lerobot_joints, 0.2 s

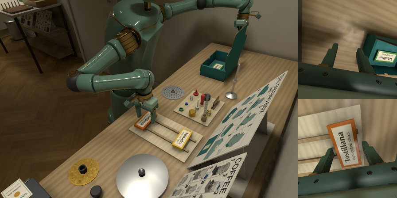R joints 137 115 -113 130 -139 119 -100, 344 -484 36, 1 -2 -100, -97 24 -1, 68. L joints 122 41 -96 66 134 -101 41, 697 293 133, 12 -17 -98, -28 -95 14, 44. Torso joints 116. Base. Camera 625 -1056 666, -32 70 -63, 93 37 -6
{"right_j1.pos": 137.0, "right_j2.pos": 114.5, "right_j3.pos": -113.4, "right_j4.pos": 129.7, "right_j5.pos": -139.3, "right_j6.pos": 119.3, "right_j7.pos": -100.1, "right_grip.pos": 62, "left_j1.pos": 121.7, "left_j2.pos": 41.0, "left_j3.pos": -95.8, "left_j4.pos": 66.2, "left_j5.pos": 134.2, "left_j6.pos": -100.8, "left_j7.pos": 40.5, "left_grip.pos": 40, "t1.pos": 115.9, "forward.pos": 0.0, "left.pos": 0.0, "turn_left.pos": 0.0}

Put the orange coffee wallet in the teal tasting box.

{"right_j1.pos": 136.9, "right_j2.pos": 114.7, "right_j3.pos": -113.4, "right_j4.pos": 129.8, "right_j5.pos": -139.3, "right_j6.pos": 119.2, "right_j7.pos": -100.1, "right_grip.pos": 44, "left_j1.pos": 121.7, "left_j2.pos": 41.0, "left_j3.pos": -95.8, "left_j4.pos": 66.2, "left_j5.pos": 134.2, "left_j6.pos": -100.8, "left_j7.pos": 40.5, "left_grip.pos": 40, "t1.pos": 115.9, "forward.pos": 0.0, "left.pos": 0.0, "turn_left.pos": 0.0}
